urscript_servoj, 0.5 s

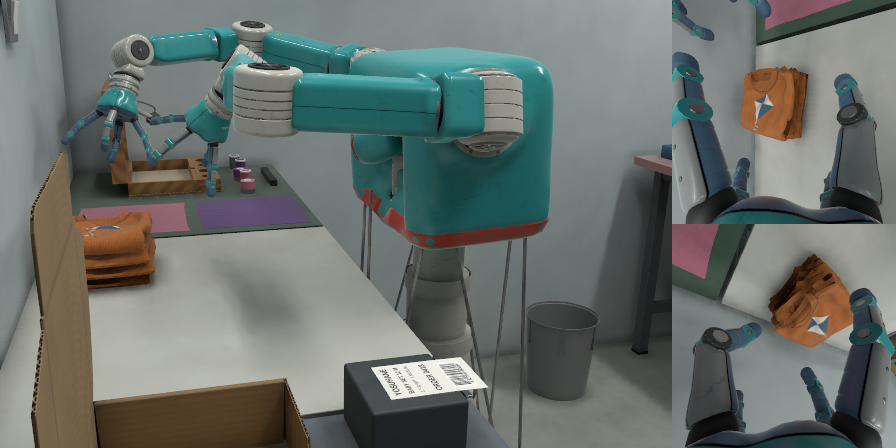R joints 90 67 -82 79 117 -60 -57, 602 -278 203, 28 42 -86, 7 89 46, 65, tips 0 -40 123, 84 0 117, 0 38 123, -84 0 117. L joints 96 18 -70 96 -123 78 -37, 468 -117 209, 54 -32 -78, -69 -70 -19, 126, tips 0 73 123, 96 0 109, 0 -73 123, -90 0 113. Torso joints 385. Base. Camera 528 1245 484, -24 -93 -28, -97 25 0
servoj([1.5733, 1.1724, -1.4387, 1.3777, 2.0467, -1.0456, -0.9863]) # right
rq_move(124) # right
set_thumb([0.000, -0.040, 0.123]) # right
set_index([0.084, 0.000, 0.117]) # right
set_middle([0.000, 0.038, 0.123]) # right
set_ring([-0.084, 0.000, 0.117]) # right
servoj([1.6757, 0.3100, -1.2181, 1.6823, -2.1425, 1.3590, -0.6506]) # left
rq_move(0) # left
set_thumb([0.000, 0.073, 0.123]) # left
set_index([0.096, 0.000, 0.109]) # left
set_middle([0.000, -0.073, 0.123]) # left
set_ring([-0.090, 0.000, 0.113]) # left
set_torso([0.385])
set_base([0.000, 0.000, 0.0000])

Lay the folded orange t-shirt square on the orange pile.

servoj([1.6372, 1.4152, -1.4776, 1.7412, 1.9797, -1.0083, -0.7433]) # right
rq_move(0) # right
set_thumb([0.000, -0.073, 0.123]) # right
set_index([0.096, 0.000, 0.109]) # right
set_middle([0.000, 0.073, 0.123]) # right
set_ring([-0.096, 0.000, 0.108]) # right
servoj([1.6803, 0.4671, -1.1787, 1.9409, -2.0666, 1.4672, -0.6368]) # left
set_thumb([0.000, 0.073, 0.124]) # left
set_middle([0.000, -0.072, 0.123]) # left
set_ring([-0.094, 0.000, 0.110]) # left
